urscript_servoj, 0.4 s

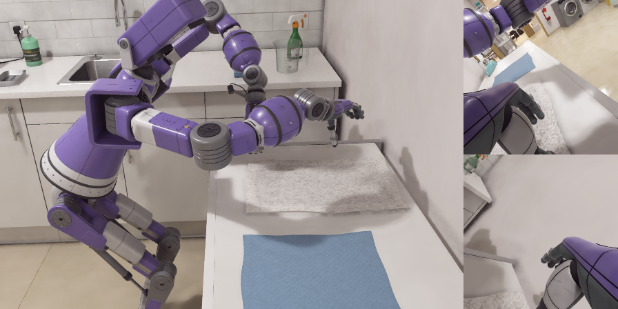R joints 118 43 -77 78 94 -36 -19, 711 -128 147, 41 22 -88, 59 67 44, 96, tips 15 -12 123, 21 106 124, 4 106 125, -13 107 122. L joints 161 17 -136 108 -6 23 109, 440 -57 69, -1 -8 -100, 3 100 -8, 52, tips 15 -14 124, 21 -80 126, 4 -80 125, -12 -81 122. Torso joints 339. Camera 375 -1399 712, 0 89 -45, 100 -2 -3
servoj([2.0633, 0.7588, -1.3406, 1.3699, 1.6361, -0.6273, -0.3361]) # right
rq_move(0) # right
set_thumb([0.015, -0.012, 0.123]) # right
set_index([0.021, 0.106, 0.124]) # right
set_middle([0.004, 0.106, 0.125]) # right
set_ring([-0.013, 0.107, 0.122]) # right
servoj([2.8125, 0.3030, -2.3818, 1.8886, -0.1023, 0.4065, 1.9096]) # left
rq_move(118) # left
set_thumb([0.015, -0.014, 0.124]) # left
set_index([0.021, -0.080, 0.126]) # left
set_middle([0.004, -0.080, 0.125]) # left
set_ring([-0.012, -0.081, 0.122]) # left
set_torso([0.339])

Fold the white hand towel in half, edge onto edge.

servoj([2.2436, 0.6431, -1.5299, 1.2265, 1.8225, -0.8454, -0.7638]) # right
servoj([2.8066, 0.3030, -2.3822, 1.8876, -0.1030, 0.4044, 1.9073]) # left
set_thumb([0.015, -0.013, 0.124]) # left
set_torso([0.340])
